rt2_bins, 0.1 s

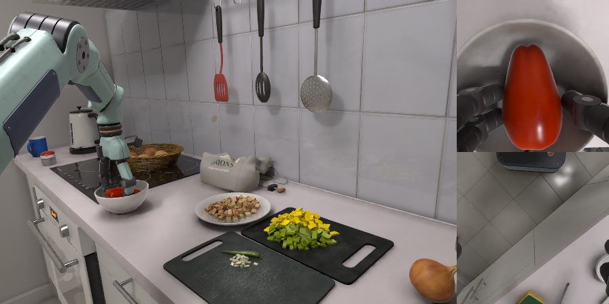R 530 34 239, 0 0 -100, 0 100 0, 152, tips 0 -92 177, 15 90 178, -15 90 178. L -14 907 54, 0 0 -100, 73 -68 0, 62, tips 0 43 177, 15 -40 178, -15 -42 178. Camera 373 46 389, -8 97 -25, 100 6 -6

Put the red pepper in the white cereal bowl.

0 128 128 128 128 128 128 0 128 128 128 128 128 128 128 128 128 128 128 128 128 128 128 149 128 128 128 128 128 128 128 128 128
